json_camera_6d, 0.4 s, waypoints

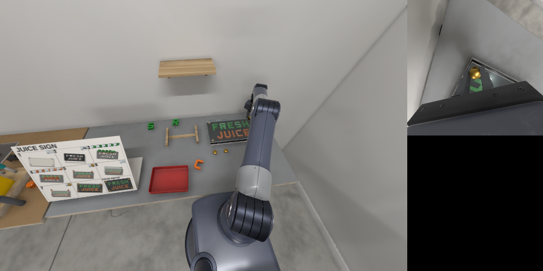R 333 -132 981, 0 61 79, 79 49 -37, 24. Base. Head -8 52. Camera 749, 0 -61 -79
{"arm": {"position": [0.333, -0.132, 0.981], "rotation": [0.612, -0.624, 0.486, 0.791, 0.485, -0.373], "gripper": 0.024}, "base": [0.000, 0.000, 0.000], "head": [-0.139, 0.909]}

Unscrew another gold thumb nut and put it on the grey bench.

{"arm": {"position": [0.333, -0.134, 0.981], "rotation": [0.481, -0.694, 0.536, 0.877, 0.377, -0.298], "gripper": 0.039}, "base": [0.000, 0.000, 0.000], "head": [-0.138, 0.909]}
